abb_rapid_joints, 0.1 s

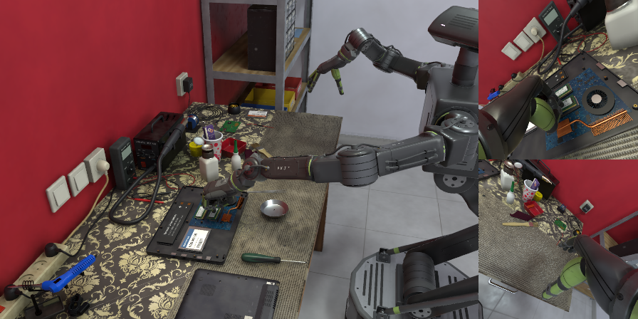R joints 79 56 -50 125 68 -101 58, 439 -226 219, 0 0 -100, 100 0 0, 96, tips 15 -12 123, 21 106 124, 4 106 125, -13 107 122, -28 104 102. L joints 92 42 -114 63 69 -30 44, 695 347 29, 17 1 -99, -98 -6 -17, 0, tips 21 -44 80, 17 -48 125, 6 -44 74, -10 -40 66, -23 -39 60. Torso joints 289. Camera 285 1382 880, 26 -82 -52, -96 -29 -2
T_ROB_R: MoveAbsJ [78.9,56.2,-50.2,125.1,68.0,-101.5,57.6], vmax, fine, tool0;
T_ROB_R: g_MoveTo 96.0;
T_ROB_R: Set_thumb [15.0,-12.0,123.1];
T_ROB_R: Set_index [21.1,105.7,124.2];
T_ROB_R: Set_middle [4.0,106.3,125.3];
T_ROB_R: Set_ring [-12.5,106.7,121.6];
T_ROB_R: Set_little [-28.1,104.4,102.2];
T_ROB_L: MoveAbsJ [91.9,42.5,-113.6,62.7,69.2,-30.2,44.1], vmax, fine, tool0;
T_ROB_L: g_MoveTo 0.0;
T_ROB_L: Set_thumb [21.4,-44.0,80.2];
T_ROB_L: Set_index [17.1,-48.4,124.7];
T_ROB_L: Set_middle [6.1,-44.0,74.2];
T_ROB_L: Set_ring [-10.1,-39.9,65.9];
T_ROB_L: Set_little [-22.6,-39.0,59.9];
Set_torso [289.0];

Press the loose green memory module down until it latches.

T_ROB_R: MoveAbsJ [78.9,56.1,-50.3,125.0,68.0,-101.5,57.5], vmax, fine, tool0;
T_ROB_L: MoveAbsJ [91.6,42.6,-113.8,63.3,68.6,-30.4,44.7], vmax, fine, tool0;
T_ROB_L: Set_thumb [21.4,-44.2,80.3];
T_ROB_L: Set_index [16.3,-52.1,126.2];
T_ROB_L: Set_middle [6.0,-43.3,74.9];
T_ROB_L: Set_ring [-10.2,-39.9,65.8];
T_ROB_L: Set_little [-22.0,-38.6,60.2];
